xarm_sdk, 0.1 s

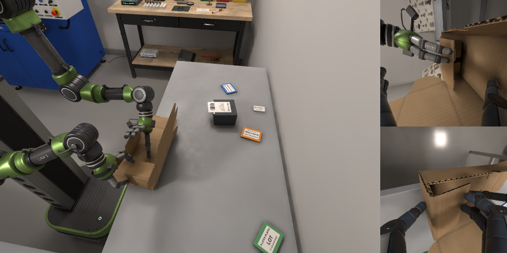R 498 -90 68, 33 38 -86, -10 92 37, 67, tips 0 -41 146, 12 47 146, -12 39 147. L 527 -4 100, 9 -97 -24, 16 25 -96, 126, tips 0 90 138, 12 -101 129, -12 -101 129. Base. Camera 803 -412 753, -11 65 -75, 99 17 0
right.set_servo_cartesian([498.1, -90.5, 68.1, 156.7, 20.1, 177.5])
right.set_gripper_position(453)
right.move_thumb(0.0, -41.2, 145.6)
right.move_index(11.5, 47.0, 146.3)
right.move_middle(-11.5, 39.2, 146.8)
left.set_servo_cartesian([526.8, -4.2, 100.0, -103.9, 10.1, -177.4])
left.set_gripper_position(850)
left.move_thumb(0.0, 90.1, 137.9)
left.move_index(11.5, -101.2, 129.3)
left.move_middle(-11.5, -101.2, 129.3)
base.move(0.0, 0.0, 0.0)

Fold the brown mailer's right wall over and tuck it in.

right.set_servo_cartesian([500.6, -89.7, 57.3, 164.2, 20.2, 177.6])
right.set_gripper_position(402)
right.move_thumb(0.0, -42.2, 145.6)
right.move_index(11.5, 46.1, 145.8)
right.move_middle(-11.5, 27.2, 146.8)
left.set_servo_cartesian([524.3, -6.5, 91.7, -102.2, 8.8, -177.3])
left.move_thumb(0.0, 110.2, 116.9)
left.move_index(11.5, -102.6, 128.0)
left.move_middle(-11.5, -102.6, 128.0)
